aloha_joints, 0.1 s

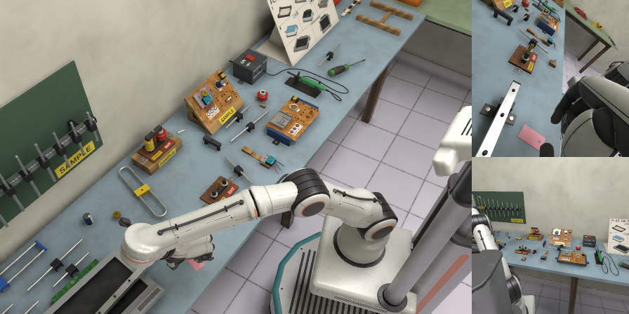R joints -37 40 58 -85 160 85, 545 273 70, -1 0 -100, -52 -85 1, 22, tips 24 36 155, 24 97 157, 9 62 105, -14 57 94, -30 56 84. Torso joints 270. Base. Camera 250 803 1257, 18 -60 -78, -96 -30 1
[-0.637, 0.693, 1.011, -1.482, 2.788, 1.483, 0.16, 0.024, 0.036, 0.155, 0.024, 0.097, 0.157, 0.009, 0.062, 0.105, -0.014, 0.057, 0.094, -0.030, 0.056, 0.084, 0.270, 0.000, 0.000, 0.000]

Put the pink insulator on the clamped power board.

[-0.636, 0.690, 1.014, -1.470, 2.777, 1.491, 0.16, 0.023, 0.036, 0.155, 0.024, 0.097, 0.157, 0.009, 0.062, 0.106, -0.014, 0.057, 0.094, -0.030, 0.056, 0.084, 0.270, 0.000, 0.000, 0.000]
